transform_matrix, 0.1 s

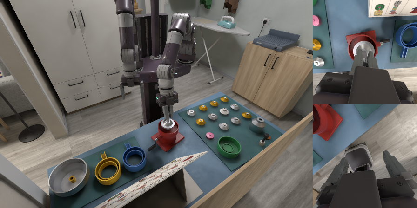R 310 -245 211, 14 -3 -99, -21 -98 0, 94. L 498 -102 189, 24 1 -97, 3 -100 0, 16. Base. Camera 1025 -317 740, -74 21 -64, 29 96 -1
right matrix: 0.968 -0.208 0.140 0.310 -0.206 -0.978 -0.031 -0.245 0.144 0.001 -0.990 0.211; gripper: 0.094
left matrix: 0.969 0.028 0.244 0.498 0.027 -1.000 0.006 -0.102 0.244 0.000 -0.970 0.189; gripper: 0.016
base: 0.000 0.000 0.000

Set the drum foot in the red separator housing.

right matrix: 0.968 -0.208 0.141 0.310 -0.206 -0.978 -0.032 -0.245 0.144 0.002 -0.990 0.211
left matrix: 0.969 0.028 0.245 0.497 0.027 -1.000 0.006 -0.101 0.245 0.000 -0.970 0.188; gripper: 0.010
